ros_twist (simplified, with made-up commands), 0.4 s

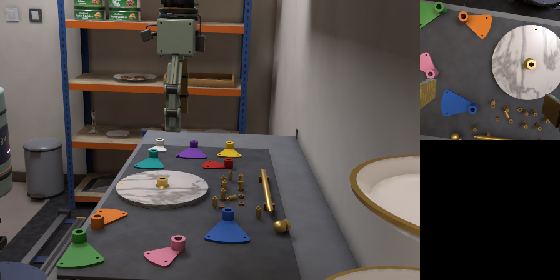R 740 -333 1022, 0 0 -100, 0 100 0, 176. Base. Camera 853 -1413 1293, -3 96 -28, 100 4 3

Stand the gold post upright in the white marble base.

twist: {linear: {x: 0.000, y: 0.000, z: -0.089}, angular: {x: 0.00, y: 0.00, z: 0.00}}
gripper: {position: 0.176}
cmd_vel: {linear: {x: 0.000, y: 0.001}, angular: {z: 0.000}}
